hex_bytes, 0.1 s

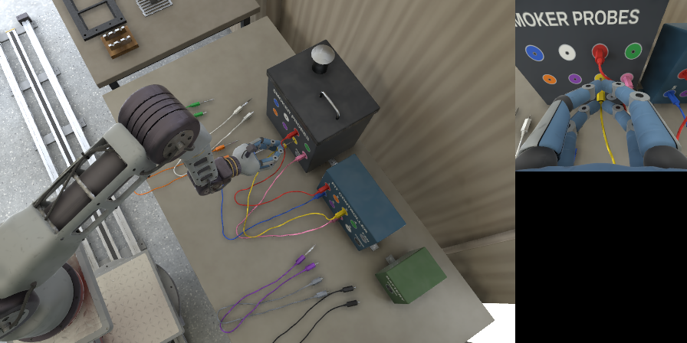R 58 1049 434, 80 35 49, 52 0 -85, 0, tips 18 -4 147, 18 7 148, -18 8 148, -18 -9 148. Base. Camera 1175, 0 95 32, 100 0 0

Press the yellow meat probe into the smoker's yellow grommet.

824800850800800800FFF800800800800800800800800800800800800800800800
